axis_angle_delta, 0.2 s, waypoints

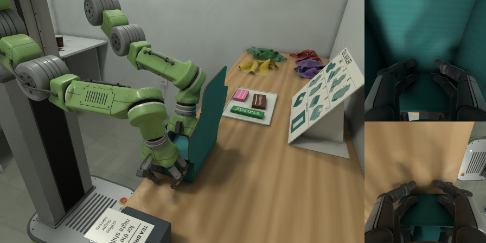R 551 -163 828, 6 25 -97, -100 3 -5, 36, tips 19 -26 147, 18 26 147, -18 34 146, -18 -26 146. L 553 -78 823, 1 -25 -97, 100 -1 1, 36, tips 18 26 146, 18 -26 147, -18 -26 147, -18 26 147. Base. Camera 783 -632 1317, -32 80 -51, 92 39 2

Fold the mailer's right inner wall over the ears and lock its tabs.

right position: 0.1 0.0 0.5; rotation: 0.27 0.96 0.04 0.1; gripper: 3.6; thumb: 0.0 0.0 0.0; index: 0.0 0.0 0.0; middle: 0.0 -0.5 0.0; ring: 0.0 0.0 0.0
left position: -0.2 -0.1 -0.9; rotation: -0.71 -0.69 0.13 0.7; gripper: 3.6; thumb: 0.0 0.0 0.0; index: 0.0 0.1 0.2; middle: 0.0 0.1 0.0; ring: 0.0 0.0 0.0
base: 0.0 0.0 0.0
